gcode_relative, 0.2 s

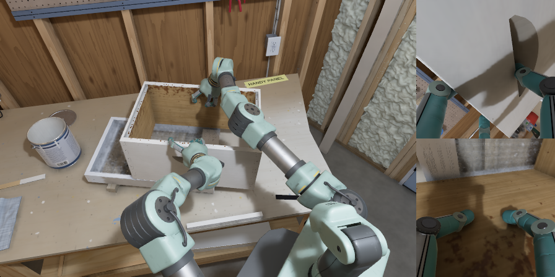R 719 -494 248, 46 -1 -89, 89 -2 46, 31, tips 0 -26 147, 25 20 148, -12 2 139. L 571 -216 301, 73 -48 -49, -36 34 -87, 71, tips 0 47 150, 14 -8 146, -58 -36 148. Camera 110 250 1080, 41 -52 -75, -81 -59 -3

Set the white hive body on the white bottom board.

T1 G91 G1 X1.5 Y-1.1 Z-3.1 A0.0 B0.0 C0.0 S16.3
T1 M100 (thumb) 0.0 -1.8 0.3
T1 M100 (index) 5.9 -5.7 1.0
T1 M100 (middle) -12.1 1.8 9.1
T2 G91 G1 X0.1 Y0.0 Z0.0 A0.0 B0.0 C0.0 S56.8
